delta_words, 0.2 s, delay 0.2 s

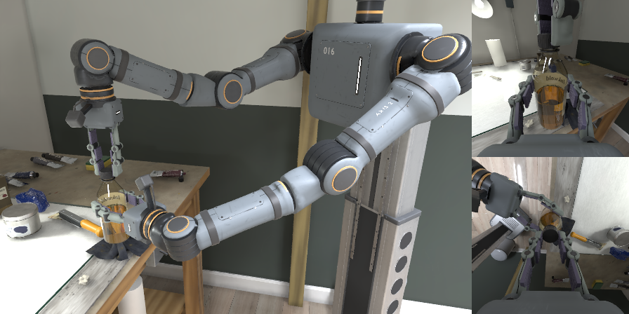R -276 297 717, 0 100 0, -98 0 18, 28. L -277 382 712, -78 0 63, 63 -1 78, 57. Camera 1484, 0 36 93, 100 0 0

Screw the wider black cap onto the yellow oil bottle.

R left 1 near 1 cw 1 close 28 L left 1 away 1 ccw 1 open 15
